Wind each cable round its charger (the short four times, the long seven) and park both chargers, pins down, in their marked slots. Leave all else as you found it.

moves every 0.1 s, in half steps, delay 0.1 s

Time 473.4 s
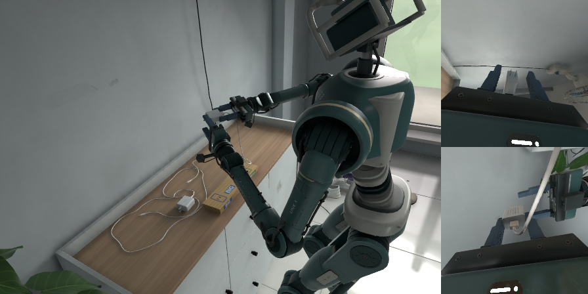C530 R487623529410500456542529414044e606622581 L478628517459471586514404475059e532668408

L550542459467492548500
L548542491452486569500
L545542509446484579500
L539542516445484581500e501496490
L535542516444484579500e502498496
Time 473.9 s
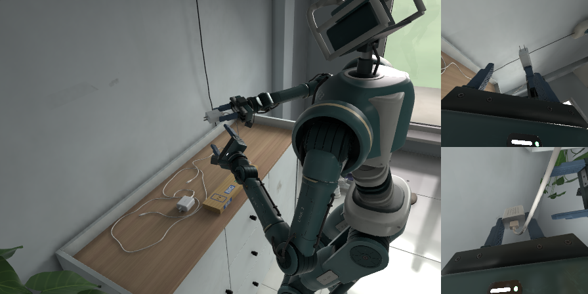C530 R487623529410500456542529414044e606622581 L492640511462485591570430517084e537667392

L535538514448486575500e500500498
L531534510452488569500e498500498
L525530509459488558500e498500502
L518522507470492544500e500500504
L514514505480494529500
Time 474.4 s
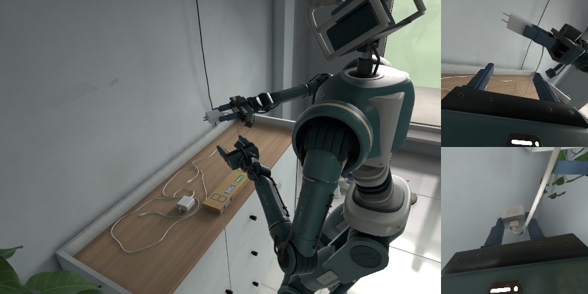C530 R487623529410500456542529414044e606622581 L499649513458498591590489542084e537667392

hold
L502502502498500502500
L500500500
hold
L502502504500500498476
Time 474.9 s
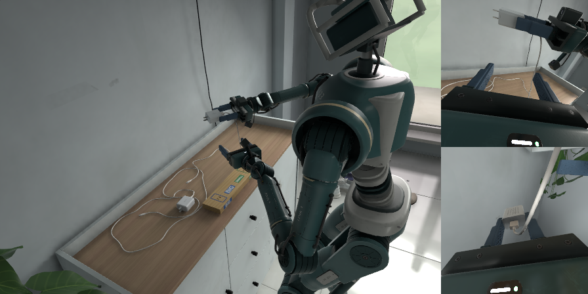C530 R487623529410500456542529414044e606622581 L500650514456500590590500544084e538667392

L511510519504500492500
L522518539507500486500
L533526554509500479500
L535528556511500479500
L522518533507500488500e528508532
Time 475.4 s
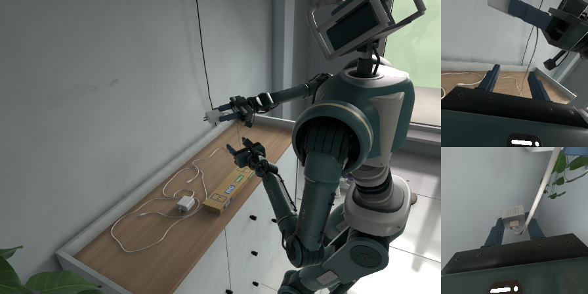C530 R487623529410500456542529414044e606622581 L506654523457500590589487543060e544670400

L507506510e490500505
L500502508500500496486e480498501
L508510538503500490500
L512518565507500486500e518504563
L500514570505500490500e498500566
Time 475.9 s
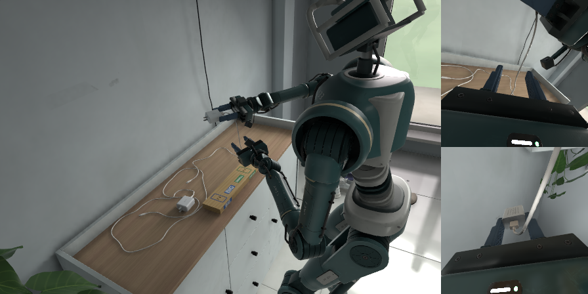C530 R487623529410500456542529414044e606622581 L509657534456500590587476543046e549672412

L483506561e481496559
L481502545500502498500e480496543
L486500531e486496531
L493500514e493496514
Le498498504
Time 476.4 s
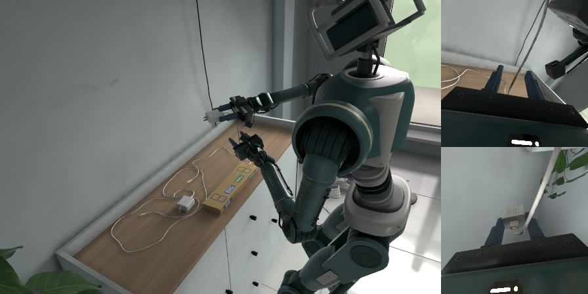C530 R487623529410500456542529414044e606622581 L506658545457500590587474542046e546671422

hold
L500500500500500500462
hold
hold
hold
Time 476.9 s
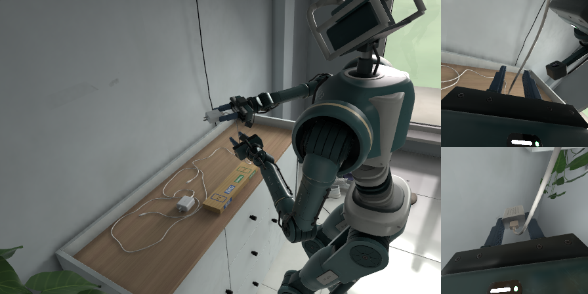C530 R487623529410500456542529414044e606622581 L506658545457500590587474542031e546671422

hold
hold
hold
hold
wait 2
R500500500496500496500 L476496493502500496500
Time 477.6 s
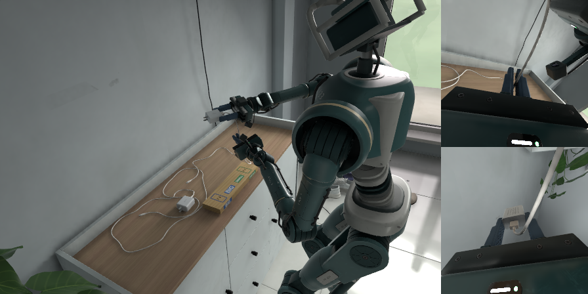C530 R487623529410500456542529414044e606622581 L506658545457500590587474542006e545671422

R500498500490500495500 L449492487
R500500500481498491500 L429486482495500512500
R500500500477498489500 L419484479484500533500
R500500500477500489500 L425486478475500552500
R500498500477500489500 L431490478469498562500
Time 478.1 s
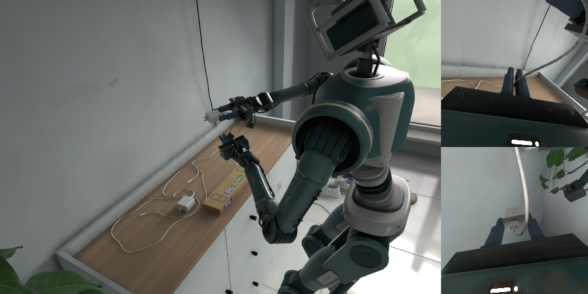C530 R487623529410500456544514411044e606621582 L489655540457500590590490543006e530667418

R500498500469498486500 L428492474471500562500
R500500500459500480500 L422490466473500556500
R500500500438500469500 L426482458477500547500
R502500498418500459500 L439472455480500541500
R500498500405500451500 L452458469480500541500
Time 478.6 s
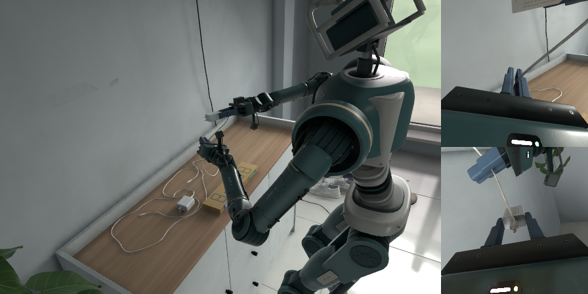C530 R487623529410499456542466416044e606621582 L469652531457500590580546539006e509655409

R500500500403500449500 L463450486480500541500
R500500502399500450500 L467452488482500537500
R502500500397500450500 L473458484486500531500
R500500498399500450500 L477460485487500525500
R500500500399500450500 L479464489489500521500
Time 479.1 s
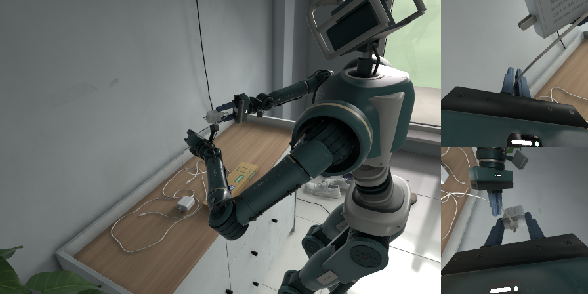C530 R487623529410500456503400495044e605617583 L459639525457500590557577528006e493637401

R500500502401502452500e498486504 L486488499498500504500
R500498500405504451500e500488504 L496514506509500483500
R500498498405508451500 L504536508518500463500
R500498500405510453500 L512552503525500446500e551570511
R500502502416508459500 L528562502531500438500e569582514
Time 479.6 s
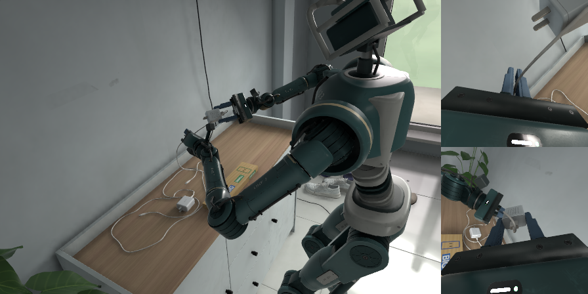C530 R487623529409501459469435569044e604612584 L458642526456500590568565533006e494640402

R500502502432504468500 L540564506530500436500e579580516
R500500502438502473500 L556564501525500448500
R500500500438502473500 L568558492514500469500
R500498498434500472500 L568544490502500496500
R500496498430498472500 L560530497491500519500
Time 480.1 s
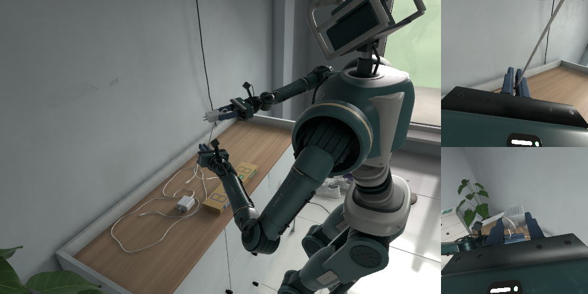C530 R487623529408502461461501592044e604614583 L472658526457501590588523542006e515659404

R500500500422496468500 L539520508480498543500
R500500500412494463500 L519514519473498558500
R502500498406494459500 L507510524473500556500
R500500500405496455500 L507508524478500543500
R500500500405498453500 L511504523491500519500
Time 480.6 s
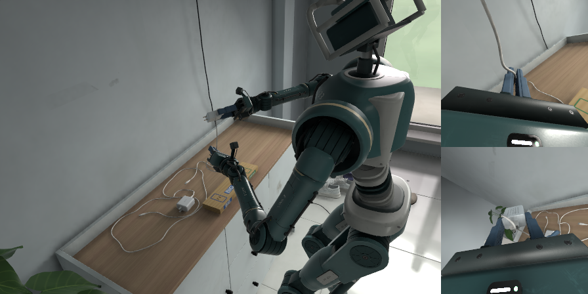C530 R487623529410500456475584549044e606622581 L480663530457500590567567533006e520662406

R500498500401500450500 L511496525502500496500
R500498500399500450500 L509492520505500488500
R500498500399500450500 L505490512504500492500
R500500498399500450500 L502490504
R500500500399500448500 L500488502
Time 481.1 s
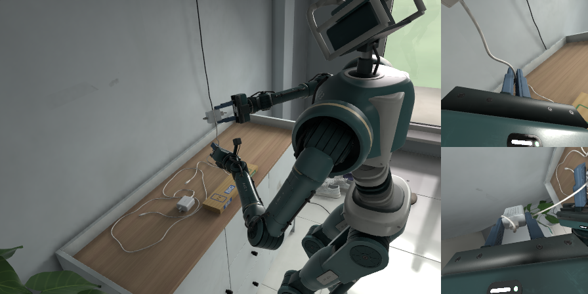C530 R487623529410499456515593468044e606622581 L482661534456500590570563534006e519662410

R502500500399500448500 L500488500
R502500500399500450500 L500488500
R500500500399500450500 L500488500
R498500500399500450500 L500490500
R500498500399500450500 L500490500
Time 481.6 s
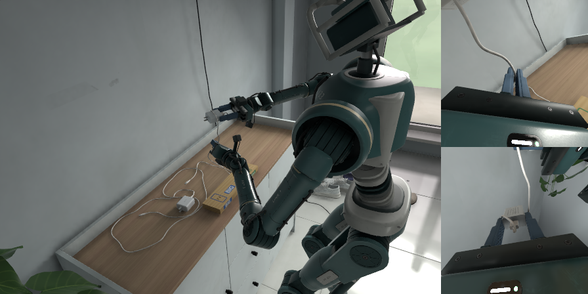C530 R487623529410500456544513411044e606621581 L482658534456500590570563534006e516661410

R500498500397500450500 L502488500
R500500500399500450500 L502486500
R500500500399498450500 L500488500
R500500500399498450500 L498490500
R500500500399500448500 L498488500
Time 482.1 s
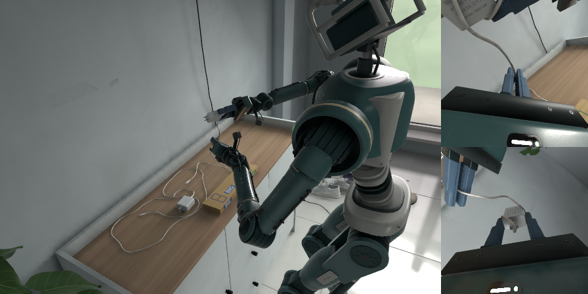C530 R487623529411499455523413456044e605617583 L482655534456500590570563534006e513659410

R500500498401500450500 L498488498
R502498498399500450500e492470506 L498488498
R500500502399502448500 L496490498
R500500502399506448500 L494488498
R500500500399506450500 L496488498
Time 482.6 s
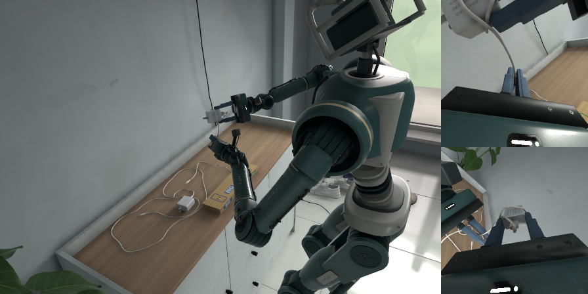C530 R487623529410500456481410539044e604612584 L481652534456500590570563534006e511657409

R500500500401506452500 L498488498
R500498498420500462500 L500492498
R500498498443496475500 L500494500500502500524
R500500500467498486500
L498498500
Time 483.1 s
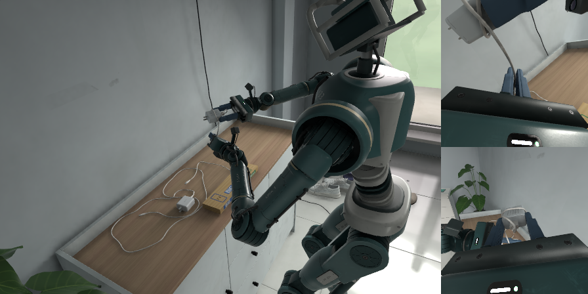C530 R487623529410500457459469586044e606620582 L481650533457500590570563533011e509655409

hold
L500500500
hold
L502500498502500498514
L511492477507500484500
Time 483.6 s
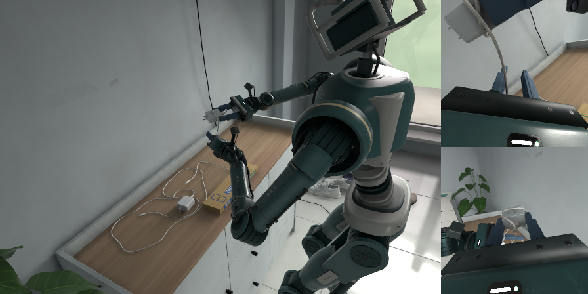C530 R487623529410500457459471586044e605620582 L481650533457500590570563533030e508655409

L521484455516500467500e524514459
R500500500 L532476426525500446500e540520434
L539470410534500432500e551518419
L535466414542504422500e556514423
L526468428547508415500e561514438
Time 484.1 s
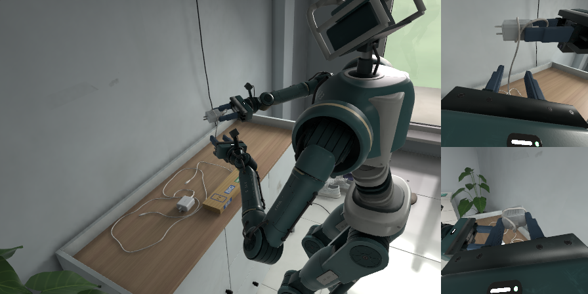C530 R487623529410500457459471586044e606620582 L488644516457500590589517543044e516658395

L506472458551512415500e556518469
L489474481557516415500e550522495
L482476493559516416500e543524512
L480478493557514417500
L479478491557516419500
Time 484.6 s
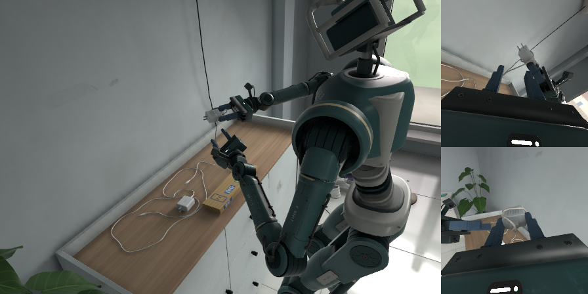C530 R486623529410500457459471586044e606620582 L488637508463486592570431517044e529663388

L477478491557516419500
L474476505548512431500
L473478522535508448500
L476480531520506471500
L480486531507502490500
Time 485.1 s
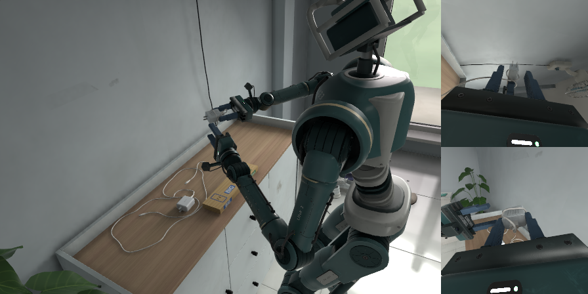C530 R487623529410500457459471586044e606620582 L481631511459471586514404475044e536668397

L489492521
L498498508
hold
L500500500
L500500500500500500483
L497496510
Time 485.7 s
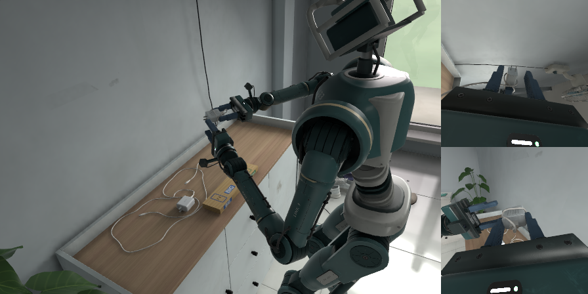C530 R487623529410500457459471586044e606620582 L479629514458471586512404473044e534668403

L493492522
L490488537
L486486543
L484486543
L484488537
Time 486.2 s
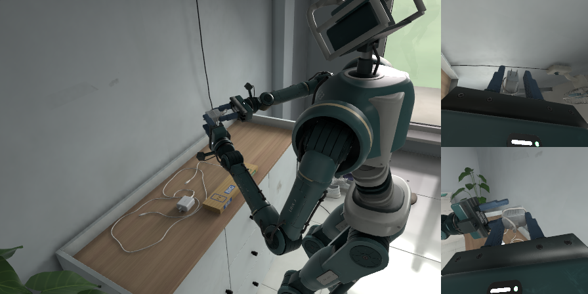C530 R487623529410500457459471586044e605620582 L477626523458470586513404473035e531668411

L488490529
L491494519
L497498510
hold
L500500500
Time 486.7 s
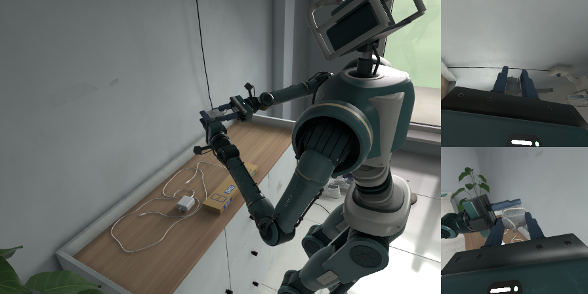C530 R487623529410500457459471586044e605620582 L474624529459471586513404473027e528667418

L500500498500500500473
hold
L500500500
hold
hold
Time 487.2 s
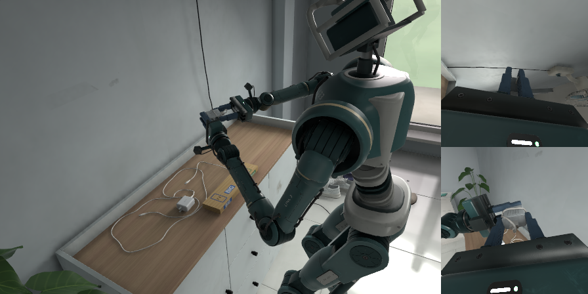C530 R487623529410501457459471586044e605620582 L474624529459470586513404473013e528667418

hold
R502498498500498502514
hold
R500500500500500500500
hold
R500500500500500500520
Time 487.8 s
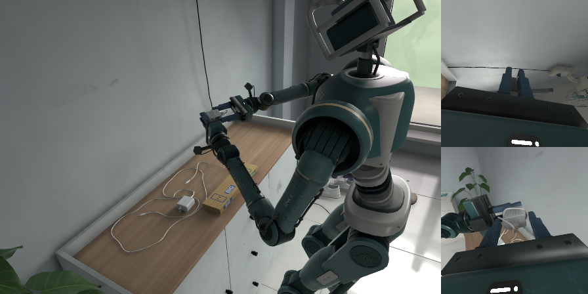C530 R487623529410500457459470586058e606622581 L474625529459471586513404473013e528667417

L500498500
hold
hold
R500500498506500504500
R500500498519498511500
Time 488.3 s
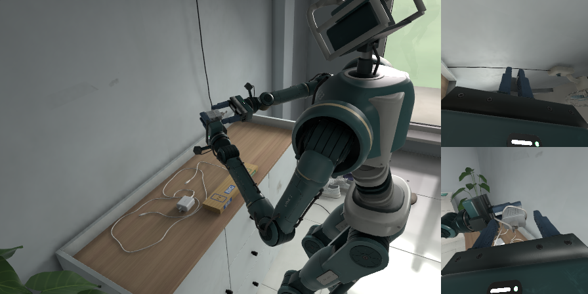C530 R487623529410500457459470586078e606622581 L474624528459471586513404473013e528667417

R500500500537498520500
R500500502562498531500
R500498498582500541500 L498500500
R500500498595500549500 L496500498
R500500500591500545500 L496500496
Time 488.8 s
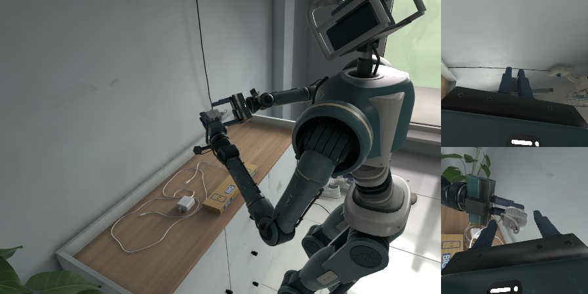C530 R487623529410500456473421555078e607628579 L474624529459471586513404473013e528667418

R500502502576504536500 L494498496
R500498500566506530500e503522488 L492498496
R500498500564506526500e503538478 L490500495
R500500502578506532500 L486500493
R500500502594504541500 L481498491
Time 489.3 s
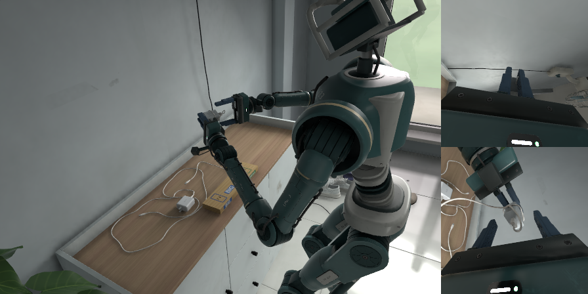C530 R487623529409502460503401488078e607634576 L472624527459471586513404474013e526666416

R500502500603500544500 L479498491
R500500500605496546500 L481500491
R500500500605492548500 L488500495
R500500500603490550500
R500500500603492552500
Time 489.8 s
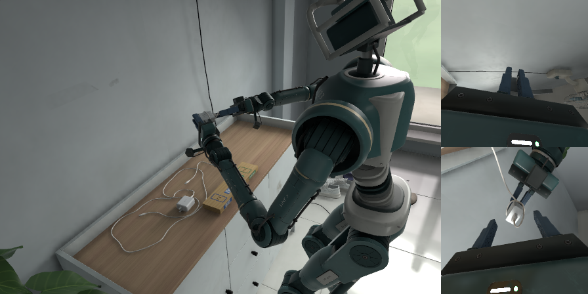C530 R487623529409501459538463415078e607626579 L467624525458471586513404474013e522664414

R502500498603494552500
R502502500603496550500
R500500502601498550500
R500500500601500552500
R500498498603500552500
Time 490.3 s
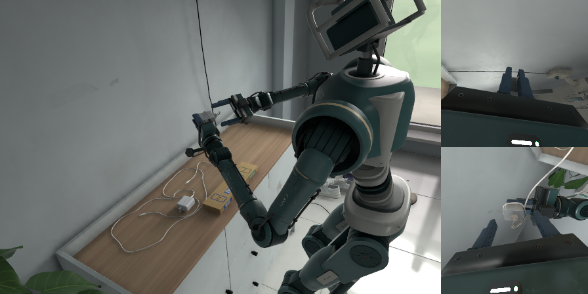C530 R487623529411500455534565432078e606621582 L467624525458471586513404474013e522664414

R500500498601500552500
R500500500603500552500
R500502500603502552500
R500498500601500552500
R500500500603500552500
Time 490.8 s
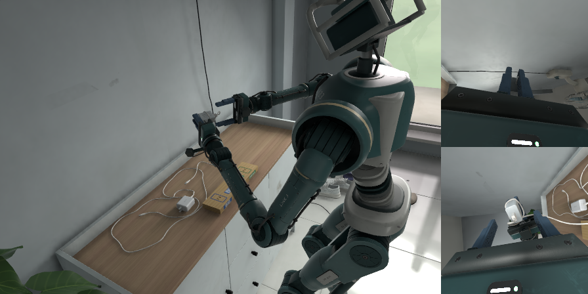C530 R487623529410500456489597520078e606622581 L468624525458471586513404474013e522664414

R500498502603500552500
R500500500603500552500
R500500500603500552500
R500500500603500552500
R500500500603500552500
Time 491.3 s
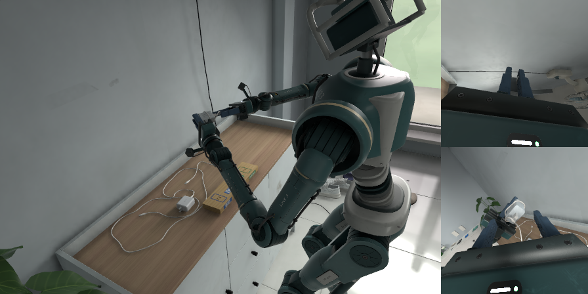C530 R487623529410500455457524587078e606623581 L468624525458471586513404474013e522664414

R500500498601500552500
R500500498601500552500
R500500500603500552500
R500498500603500552500
R500500500603502550500e503526488
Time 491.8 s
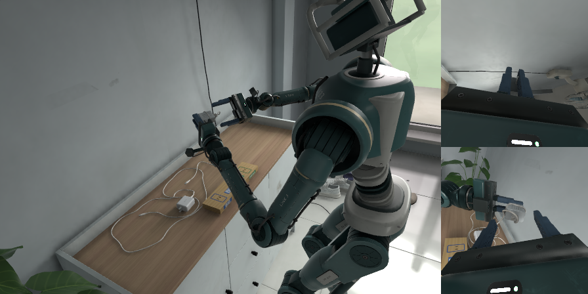C530 R487623529410500455471425560078e607627579 L468624525458471586513404474013e522664414

R500500500605504550500e503524490
R500500500607506548500
R500500502605508544500
R500498502605506544500
R500500500607500546500
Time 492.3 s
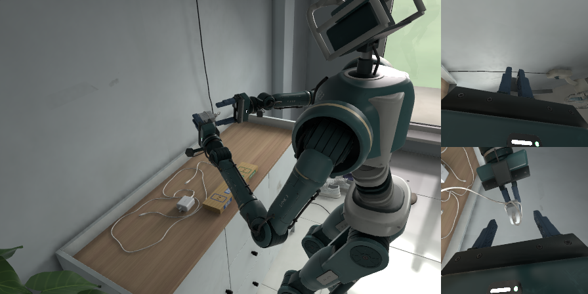C530 R487623529408502461516411457078e607633576 L468624525458471586513404474013e522664414

R500500500605496548500
R500502500603492548478
R500502500603490548500
R500500500599492548500
R500500500580496540500
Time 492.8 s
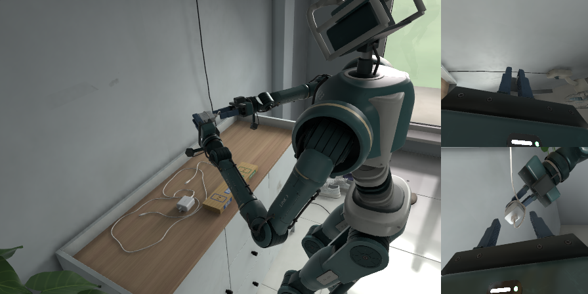C530 R487623529410500457543489410059e606623581 L467624525458471586513404474013e522664414

R500500500556500529500
R500500500531500514500
R500500500510500503500
hold
hold
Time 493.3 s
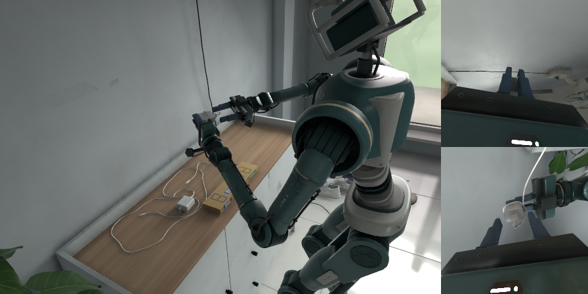C530 R487623529410500457542530414056e606621581 L468624525458471586513404474013e522664414

R500500500500500500494
L504500500
L508500502
L512500503
L512500503
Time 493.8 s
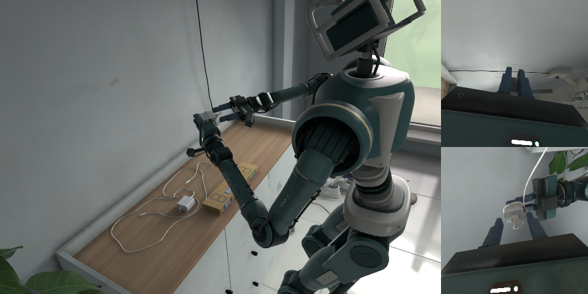C530 R487623529410500457542530414050e606621581 L469624526458471586513404474013e523665414

L510502503
L510502503
L510500505
L510500505
R500500500 L512500505
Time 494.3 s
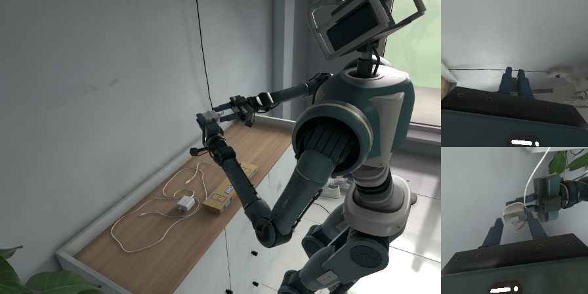C530 R487623529410500456542530414050e606621581 L471625527458471586513404473013e526666415

L514500505
L512498505
L512498505
L510500503
hold
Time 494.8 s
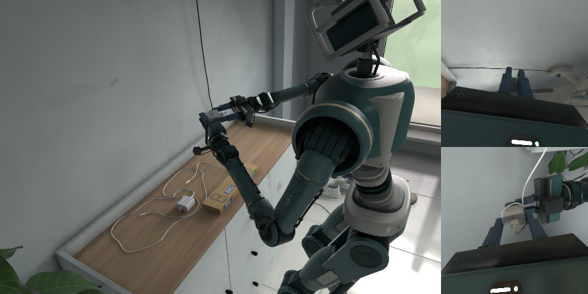C530 R487623529410500456542530414050e606621581 L474625528458471586513404474013e528667417

hold
R496498500500502500460
R496498500500502500460
R500500500500500500460 L500500500500500500500
R500500500500500500460
R500500500500500500460
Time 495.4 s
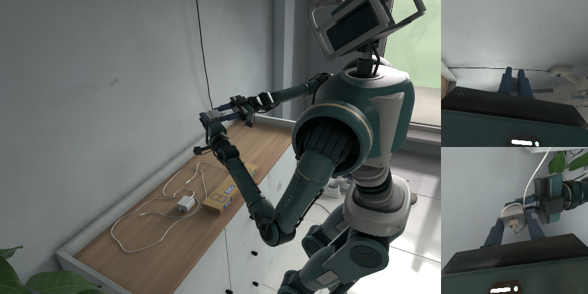C530 R487623529410500456542530414045e606621582 L474625528458471586513404474013e528667417

R500500500500500500460
hold
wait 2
R498498500500502500500
R496498502
hold
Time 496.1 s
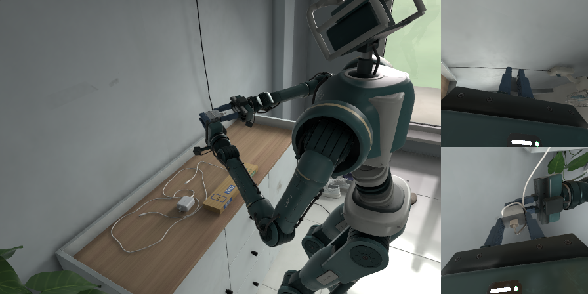C530 R487623529410500456542529414045e606621582 L474625528458471586513404474013e528667417

hold
hold
L502500500500500500514
hold
R498500500
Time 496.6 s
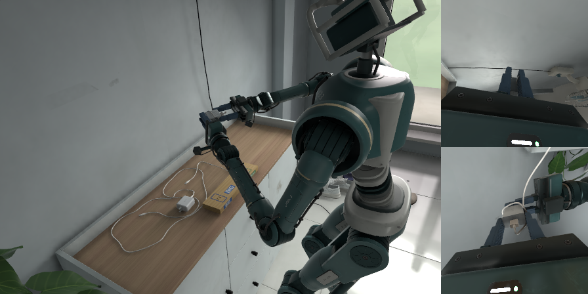C530 R487623529410501456542530414045e606621582 L474625528458471586513404473018e528667417

hold
L500502498500500500533
L509506483
L520514461
L534524434494498508500
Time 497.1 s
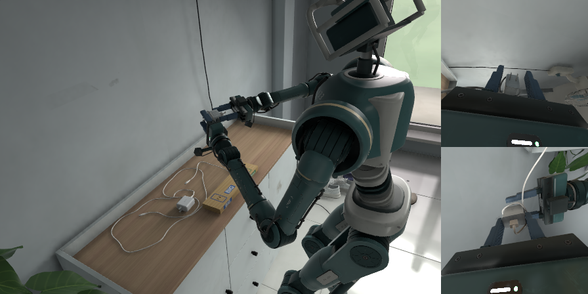C530 R487623529410500456542529414045e606621581 L475626526458471586513404474050e529667416

L547532417487496519500
L546534435472492542500
L538530470456488569500
R498500502498502500500 L532528492445484583500
L528528498443484585500
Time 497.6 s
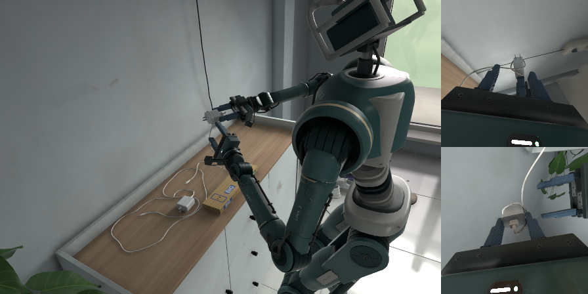C530 R487623529410500457542529414045e606621581 L486634511462478590550413500060e534667395

L526526501443484585500
L524526499445484585500e465476476
L520524499448486577500e469480482
L518522499454488571500e467480488
L514518499463490556500e472484494
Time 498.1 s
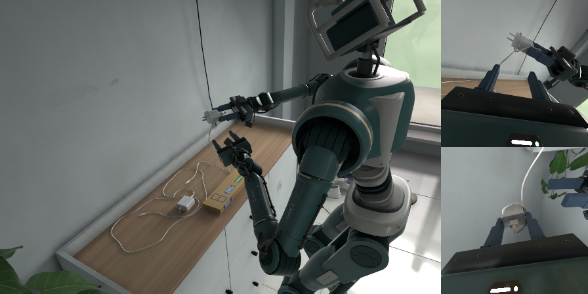C530 R486623529410500457541529413045e606622581 L492641510460495591590483539060e525661387

L510512497474492540500
L506506500485496521500
hold
hold
L500500500500500500500
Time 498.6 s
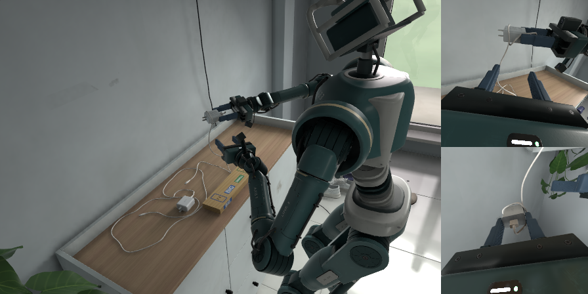C530 R486623529410500457541529413045e606622581 L494643510456500590589514543060e521658386

hold
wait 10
L479500511493500514486
L455500527486500531500
R500500500 L434500544479500545500
L425500556477500549500
